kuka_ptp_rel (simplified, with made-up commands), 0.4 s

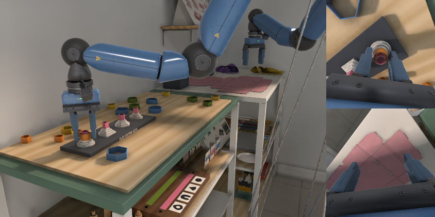R joints 7 29 85 0 -114 -7, 591 -276 152, 0 0 -100, 0 100 0, 94. L joints 67 20 82 0 -102 -80, 263 656 53, 0 0 -100, 21 98 0, 36. Torso joints 773. Base. Camera -490 789 335, 86 -43 -28, -45 -89 -2

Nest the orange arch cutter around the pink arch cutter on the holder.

L: PTP_REL {A1 -0.19, A2 0.66, A3 3.50, A4 -0.02, A5 -4.18, A6 1.19}
L: GRIP(33.0)
